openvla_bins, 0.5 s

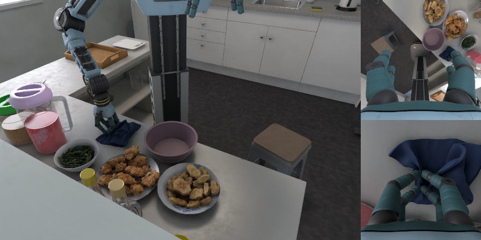R -314 39 1056, 1 80 60, 98 10 -15, 0, tips 19 -8 131, 19 7 132, -19 7 132, -19 -9 132. L 88 -289 625, 1 80 60, -96 17 -21, 112, tips 19 66 131, 19 -66 131, -19 -66 131, -19 66 131. Camera 678, -1 -80 -60

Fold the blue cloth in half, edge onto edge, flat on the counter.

128 119 122 128 129 129 1 128 128 128 128 128 128 128 128 128 128 128 128 128 128 128 128 128 128 255 128 128 128 128 128 128 128 128 128 128 128 128
